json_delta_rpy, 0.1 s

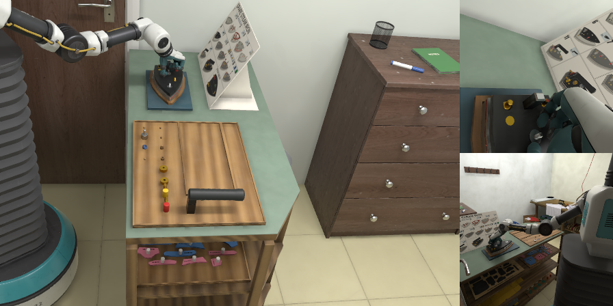R 679 -136 51, 0 0 -100, 95 31 1, 11, tips 17 28 106, 18 65 107, 7 43 69, -10 41 61, -22 40 56. Base. Camera -318 -1451 979, 58 54 -61, 75 -65 13

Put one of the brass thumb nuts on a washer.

{"arm": {"grip": 0.14}}
